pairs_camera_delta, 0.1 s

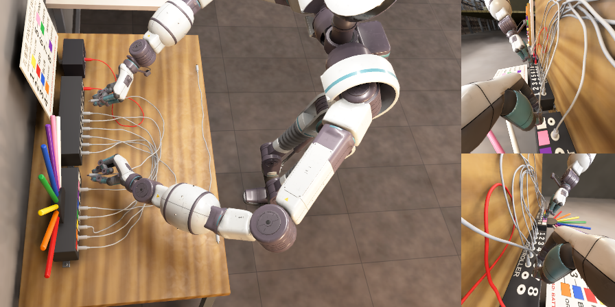R -516 -210 1842, -91 35 22, 17 79 -59, 0, tips 19 45 154, 24 72 156, 9 56 78. L -473 74 1676, -93 22 30, 9 92 -39, 0, tips 19 -45 153, 24 -72 156, 9 -56 78. Base. Camera 1608, 15 -51 -85

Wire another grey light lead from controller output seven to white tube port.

R: position x=-1 y=+1 z=+4 rotation rx=-0.1 ry=+0.1 rz=+0.0 thumb thumb_x=+2 thumb_y=+13 thumb_z=-4 index index_x=+2 index_y=-12 index_z=-4 middle middle_x=+0 middle_y=+0 middle_z=+0 | L: position x=+0 y=+2 z=+3 rotation rx=-0.1 ry=+0.0 rz=-0.1 grip=+1 thumb thumb_x=+3 thumb_y=-11 thumb_z=-3 index index_x=+2 index_y=+12 index_z=-3 middle middle_x=+0 middle_y=+1 middle_z=+1 | base forward=+0 left=+0 turn_left=+0.0
